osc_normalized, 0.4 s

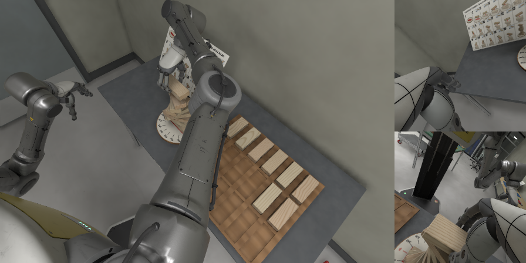R 667 13 1006, 0 -1 -100, -88 48 0, 45, tips 13 19 134, 26 80 136, 7 80 136, -11 47 60. L 476 337 948, -1 0 -100, -97 -26 1, 104, tips 9 10 133, 25 -112 135, 6 -113 135, -11 -113 131. Base. Camera 175 -276 1587, 48 19 -86, 37 -93 1

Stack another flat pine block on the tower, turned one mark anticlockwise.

[-0.006, -0.010, -0.002, 0.000, 0.000, 0.000, 0.42, 0.000, 0.000, 0.000, 0.002, 0.009, 0.002, -0.002, 0.009, 0.000, 0.000, 0.000, 0.000, 0.000, 0.000, 0.000, 0.000, 0.000, 0.000, -1.00, 0.000, 0.000, 0.000, 0.000, 0.000, 0.000, 0.000, 0.000, 0.000, 0.000, 0.000, 0.000, 0.000, 0.000, 0.000]
